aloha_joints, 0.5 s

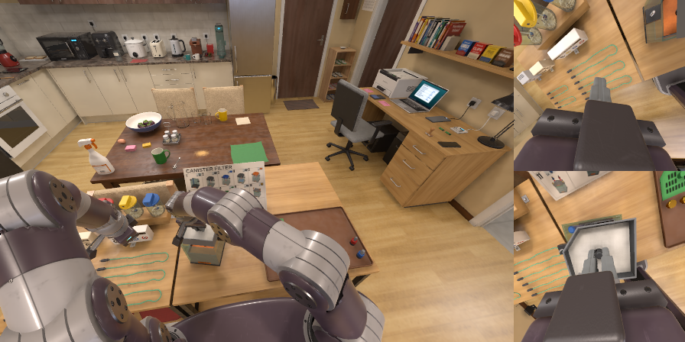R joints -46 38 39 53 -16 46 69, 450 155 1001, 21 -6 -97, -21 -98 1, 13. L joints 28 12 31 107 -1 13 -70, 416 381 1051, 26 14 -95, -64 -72 -28, 0. Torso joints 809. Base. Camera 25 -8 1689, 71 -10 -69, -14 -99 0
[0.491, 0.211, 0.532, 1.864, -0.011, 0.227, -1.225, 0.00, -0.807, 0.655, 0.674, 0.920, -0.277, 0.803, 1.205, 0.13, 0.809, 0.000, 0.000, 0.000]

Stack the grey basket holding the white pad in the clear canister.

[0.491, 0.211, 0.532, 1.864, -0.008, 0.229, -1.228, 0.00, -0.810, 0.726, 0.651, 0.867, -0.282, 0.796, 1.212, 0.00, 0.809, 0.000, 0.000, 0.000]
